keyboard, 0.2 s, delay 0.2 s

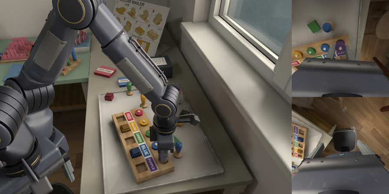R -213 437 224, 0 100 0, -64 0 -77, 110. L 46 615 459, 0 100 0, 1 0 -100, 32. Base. Camera 688, -1 63 77, 100 2 0

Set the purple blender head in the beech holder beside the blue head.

L> f1 x7
